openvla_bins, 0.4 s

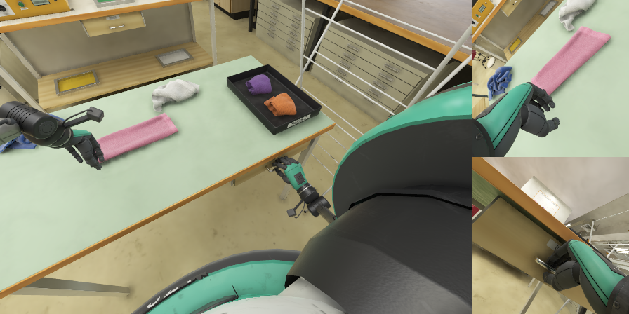R 168 41 821, -46 -27 85, -26 -87 -42, 7, tips 15 35 124, 21 56 126, 4 57 125, -13 58 122, -28 60 109. L -405 15 577, 8 76 64, 41 56 -72, 21, tips 16 -29 124, 21 -65 125, 4 -65 125, -13 -65 122, -28 -66 109. Base. Head -31 52. Camera 1374, 3 -59 -81

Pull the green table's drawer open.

128 128 128 128 128 128 0 128 132 128 128 126 128 128 124 128 128 125 128 128 123 128 128 128 128 128 128 128 56 128 128 128 128 128 128 128 128 128 128 128 128 128 128 128 128 128 128 128 128
